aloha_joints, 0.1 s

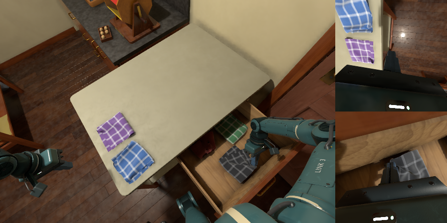R joints 21 76 -84 70 113 -66 -20, 105 -514 696, -54 32 -78, 14 95 29, 2. L joints 74 36 -76 93 83 -87 50, 490 124 957, 0 -17 -99, 10 98 -17, 0. Torso joints 431. Base. Camera 209 -175 1505, 41 -17 -90, -56 -83 -9
[1.294, 0.622, -1.326, 1.626, 1.448, -1.524, 0.869, 0.00, 0.366, 1.335, -1.463, 1.219, 1.964, -1.149, -0.345, 0.02, 0.431, 0.000, 0.000, 0.000]

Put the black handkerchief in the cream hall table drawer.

[1.294, 0.622, -1.326, 1.626, 1.448, -1.524, 0.869, 0.00, 0.358, 1.310, -1.461, 1.169, 1.998, -1.180, -0.376, 0.03, 0.431, 0.000, 0.000, 0.000]
